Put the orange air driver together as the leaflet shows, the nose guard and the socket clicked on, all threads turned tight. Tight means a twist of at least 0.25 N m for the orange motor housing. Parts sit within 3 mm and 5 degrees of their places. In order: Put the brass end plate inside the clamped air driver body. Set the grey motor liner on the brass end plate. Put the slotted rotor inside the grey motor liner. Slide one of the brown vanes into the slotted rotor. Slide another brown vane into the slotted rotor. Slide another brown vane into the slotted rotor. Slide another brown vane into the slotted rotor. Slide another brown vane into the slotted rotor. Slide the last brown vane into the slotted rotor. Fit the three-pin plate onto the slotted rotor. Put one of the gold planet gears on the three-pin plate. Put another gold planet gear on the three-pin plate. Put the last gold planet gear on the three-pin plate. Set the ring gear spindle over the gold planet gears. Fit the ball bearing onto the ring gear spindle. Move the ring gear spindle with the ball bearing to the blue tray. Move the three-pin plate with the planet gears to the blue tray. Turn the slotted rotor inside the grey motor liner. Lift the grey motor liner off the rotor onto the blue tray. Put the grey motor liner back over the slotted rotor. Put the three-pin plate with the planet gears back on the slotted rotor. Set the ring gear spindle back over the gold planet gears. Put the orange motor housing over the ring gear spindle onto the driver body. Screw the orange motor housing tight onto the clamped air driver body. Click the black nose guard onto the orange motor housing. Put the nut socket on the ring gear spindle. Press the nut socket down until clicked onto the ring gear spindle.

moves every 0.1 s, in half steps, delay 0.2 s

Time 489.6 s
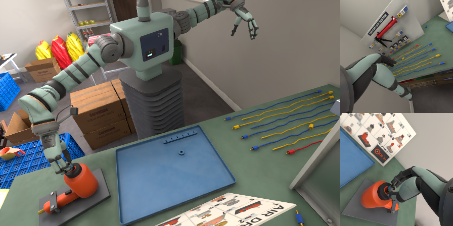C540 R408610322500600500529500404025t513520604i521558605m506558605e364588404 L578565449500600500433500575081t513510603i518411604m503410605e585538536

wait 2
R500488503
R500478503
R500472503
R500472503
R498466504
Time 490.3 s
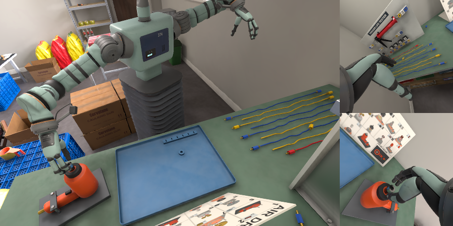C540 R408608322500600500529500404030t513518604i521560605m506561605e364587404 L578565449500600500433500575081t513510603i518411604m503410605e585538536

R494460505
R493458507
R493458504
R493458504
R494458505
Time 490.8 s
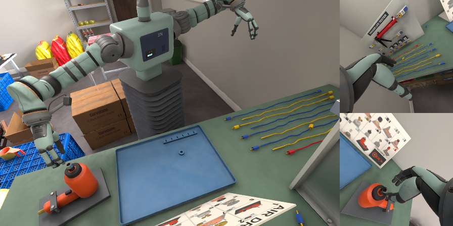C540 R407599323500600500529500404030t513518604i521560605m506561605e362581403 L578565449500600500433500575081t513510603i518411604m503410605e585538536

R494472505
R498486504
hold
hold
hold
